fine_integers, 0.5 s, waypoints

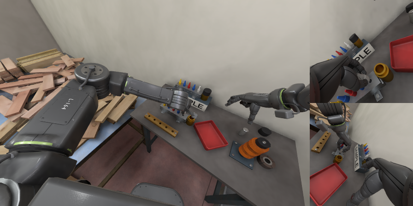R 446 -277 182, 0 0 -100, 85 53 0, 81, tips 13 -11 103, 20 89 104, 5 90 105, -9 33 56, -18 33 51. L 507 -85 69, 7 -3 -100, -88 46 -7, 9, tips 12 -27 104, 20 -49 105, 5 -48 105, -8 -36 47, -18 -35 43. Base. Camera 132 12 514, 67 12 -73, 17 -98 0
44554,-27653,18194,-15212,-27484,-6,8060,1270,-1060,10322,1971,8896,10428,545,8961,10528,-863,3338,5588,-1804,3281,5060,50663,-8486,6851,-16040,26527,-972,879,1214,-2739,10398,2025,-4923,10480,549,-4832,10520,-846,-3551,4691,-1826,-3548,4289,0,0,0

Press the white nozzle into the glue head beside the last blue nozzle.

44563,-27650,18189,-15216,-27485,4,8060,1252,-1034,10329,1975,8899,10427,549,8962,10529,-866,3347,5573,-1805,3296,5109,50730,-8455,5956,-16030,26523,-982,0,1226,-3826,10040,1945,-4480,10378,512,-4252,10245,-846,-3651,4691,-1770,-3471,4348,6,8,3
